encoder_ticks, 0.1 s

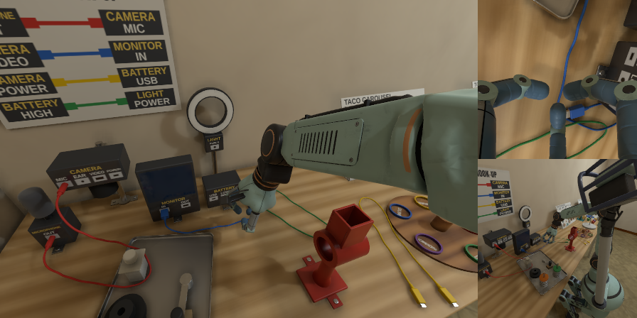R joints 0 -9 114 18 48 5, 437 58 63, 24 23 -94, 94 -29 16, 18, tips 0 -18 134, 14 7 133, -14 9 132. Torso joints 25. Base. Camera 106 182 487, 78 -26 -56, -32 -95 0
2049,1947,3344,2255,2598,2106,18,0,-18,134,14,7,133,-14,9,132,25,0,0,2048

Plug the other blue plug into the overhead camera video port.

2062,1933,3358,2264,2551,2172,33,0,-24,133,21,12,133,-22,13,132,25,0,0,2048
